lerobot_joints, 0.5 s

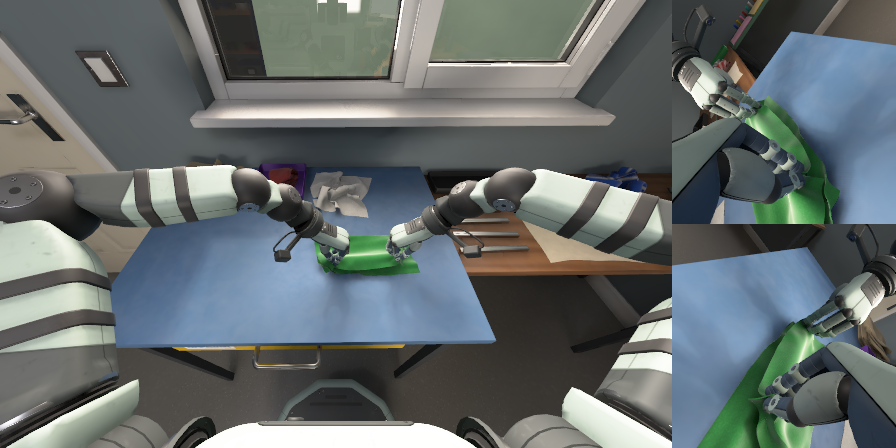R joints 124 52 58 111 43 -34 -108, 431 -155 865, -1 -1 -100, 1 100 -1, 0, tips 12 34 105, 17 44 106, 3 45 107, -10 38 102. L joints 117 30 68 110 35 -22 -88, 424 3 865, 1 0 -100, -1 100 0, 0, tips 12 -34 104, 19 -42 106, 4 -43 106, -11 -38 103. Torso joints 598. Base. Head 0 49. Camera 132 -1 1328, 66 0 -75, 0 -100 0
{"right_j1.pos": 124.2, "right_j2.pos": 52.1, "right_j3.pos": 58.1, "right_j4.pos": 111.2, "right_j5.pos": 42.7, "right_j6.pos": -34.5, "right_j7.pos": -108.1, "right_grip.pos": 0, "right_thumb_x.pos": 11.5, "right_thumb_y.pos": 33.6, "right_thumb_z.pos": 104.8, "right_index_x.pos": 17.4, "right_index_y.pos": 44.1, "right_index_z.pos": 106.0, "right_middle_x.pos": 2.7, "right_middle_y.pos": 45.1, "right_middle_z.pos": 106.6, "right_ring_x.pos": -10.4, "right_ring_y.pos": 38.0, "right_ring_z.pos": 102.3, "left_j1.pos": 117.1, "left_j2.pos": 30.3, "left_j3.pos": 67.6, "left_j4.pos": 110.1, "left_j5.pos": 35.2, "left_j6.pos": -21.9, "left_j7.pos": -87.9, "left_grip.pos": 0, "left_thumb_x.pos": 12.1, "left_thumb_y.pos": -33.8, "left_thumb_z.pos": 104.5, "left_index_x.pos": 18.6, "left_index_y.pos": -42.2, "left_index_z.pos": 105.6, "left_middle_x.pos": 3.6, "left_middle_y.pos": -42.6, "left_middle_z.pos": 106.4, "left_ring_x.pos": -10.5, "left_ring_y.pos": -38.2, "left_ring_z.pos": 102.6, "t1.pos": 597.5, "forward.pos": 0.0, "left.pos": 0.0, "turn_left.pos": 0.0, "pan.pos": 0.0, "tilt.pos": 48.7}

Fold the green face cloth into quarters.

{"right_j1.pos": 124.0, "right_j2.pos": 52.4, "right_j3.pos": 58.0, "right_j4.pos": 111.7, "right_j5.pos": 42.5, "right_j6.pos": -34.0, "right_j7.pos": -108.1, "right_grip.pos": 0, "right_thumb_x.pos": 13.9, "right_thumb_y.pos": 50.1, "right_thumb_z.pos": 98.2, "right_index_x.pos": 17.2, "right_index_y.pos": 33.8, "right_index_z.pos": 102.3, "right_middle_x.pos": 3.9, "right_middle_y.pos": 38.3, "right_middle_z.pos": 103.0, "right_ring_x.pos": -10.4, "right_ring_y.pos": 38.6, "right_ring_z.pos": 102.2, "left_j1.pos": 116.7, "left_j2.pos": 30.8, "left_j3.pos": 67.5, "left_j4.pos": 110.7, "left_j5.pos": 34.6, "left_j6.pos": -21.3, "left_j7.pos": -88.0, "left_grip.pos": 0, "left_thumb_x.pos": 14.2, "left_thumb_y.pos": -48.5, "left_thumb_z.pos": 98.9, "left_index_x.pos": 16.8, "left_index_y.pos": -33.7, "left_index_z.pos": 102.6, "left_middle_x.pos": 4.0, "left_middle_y.pos": -36.7, "left_middle_z.pos": 103.4, "left_ring_x.pos": -10.5, "left_ring_y.pos": -38.8, "left_ring_z.pos": 102.5, "t1.pos": 597.5, "forward.pos": 0.0, "left.pos": 0.0, "turn_left.pos": 0.0, "pan.pos": 0.1, "tilt.pos": 48.7}
